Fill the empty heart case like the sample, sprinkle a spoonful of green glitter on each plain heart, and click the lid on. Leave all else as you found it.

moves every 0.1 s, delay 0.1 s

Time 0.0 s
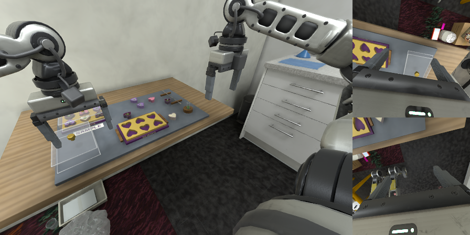C536 R537549350500600500582500557110e594516312 L440563316500600500418500443110e405518254 E465536

hold
R500498500 L500498500
R500493500e500493500 L500493500e500493500
R500485500e500485500 L500486500e500485500
R500479500e500480500 L500479500e500480500
R500475500e499478500 L500475500e501477500
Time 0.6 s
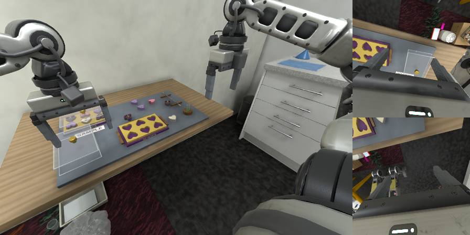C536 R537549350500600500582500557110e594517312 L440562316500600500418500443110e405519254 E465536

R500477500e499479500 L500477500e501478500
R500480500e500481500 L500480500e500481500
R500481500e500481500 L500481500e500481500
R500482500e500481500 L500482500e500482500
R500482500e500481500 L500482500e500482500
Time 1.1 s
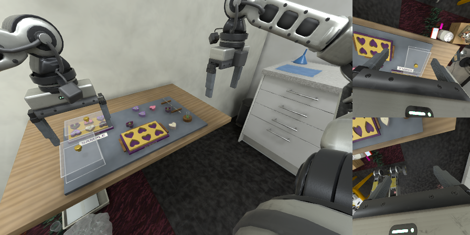C536 R537547350500600500582500557110e594516312 L440561316500600500418500443110e405518254 E465536

R500481500e500481500 L500481500e500481500
R500481500e500481500 L500481500e500481500
R500483500e500482500 L500483500e500482500
R500483500e500482500 L500483500e500483500
R500483500e500483500 L500483500e500483500
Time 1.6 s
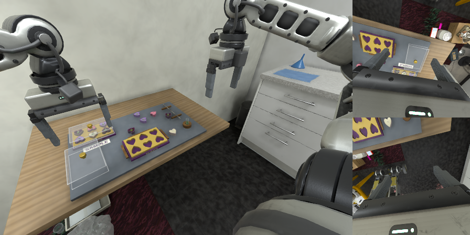C536 R537547350500600500582500557110e594516312 L440561316500600500418500443110e405518254 E465536

R500483500e500483500 L500483500e500483500
R500487500e501485500 L500487500e499485500
R500494500e501490500 L500493500e499490500
L500499500
hold
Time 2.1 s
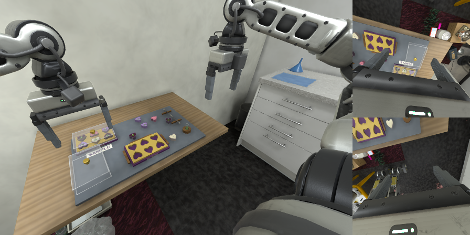C536 R537549350500600500582500557110e594516312 L440563316500600500418500443110e405518254 E465536

R500499500
hold
hold
B500500495
B500500485
